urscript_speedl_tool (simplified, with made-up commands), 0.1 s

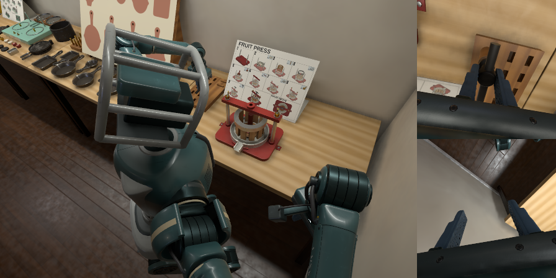R 169 540 170, 0 100 1, -29 -1 96, 69. L -97 770 978, 0 100 1, -83 -1 56, 25. Base. Camera 896, -6 77 64, 100 8 0

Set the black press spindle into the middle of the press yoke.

right: speedl(in_tool([0.000, 0.000, 0.000, 0.00, 0.00, 0.00]), a=5)
right: rq_move(96)
left: speedl(in_tool([0.000, -0.004, -0.153, 0.00, 0.00, 0.00]), a=5)
left: rq_move(255)
set_base([0.000, 0.000, 0.00])
